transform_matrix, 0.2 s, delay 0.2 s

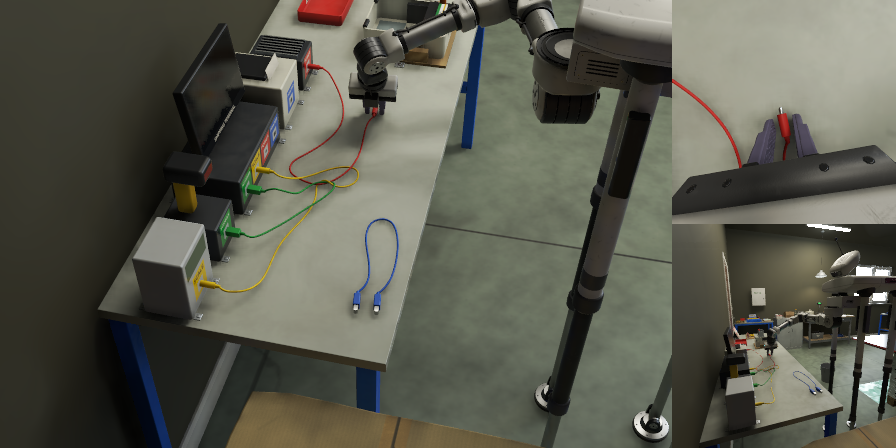R 686 -259 15, 6 -38 -92, -99 -16 0, 25. Base. Camera 203 1445 1314, 24 -68 -69, -95 -31 -2
matrix: 0.145 -0.987 0.064 0.686 -0.913 -0.158 -0.375 -0.259 0.381 -0.004 -0.925 0.015; gripper: 0.025
base: 0.000 0.000 0.000

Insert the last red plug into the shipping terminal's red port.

matrix: 0.145 -0.987 0.064 0.686 -0.914 -0.158 -0.374 -0.260 0.379 -0.005 -0.925 0.014; gripper: 0.000
